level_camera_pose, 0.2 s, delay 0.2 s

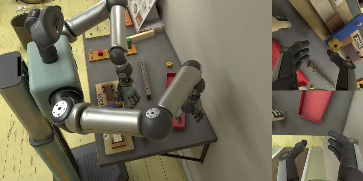R 193 972 652, -1 100 1, 95 1 30, 60, tips 0 -39 145, 23 38 147, 0 38 147, -23 38 147. L -89 1022 798, 0 100 0, -84 0 54, 50, tips 0 36 145, 23 -31 146, 0 -32 147, -23 -31 146. Base. Camera 1132, -4 76 65, 100 5 0
R548743413499600501595501530060t500500500i500500500m500500500r500500500 L478756449500600500416500554050t500500500i500500500m500500500r500500500 B500500500

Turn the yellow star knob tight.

R548743412499600501595501530060t500499500 L474755441500600500415500553043t500493499 B500500499
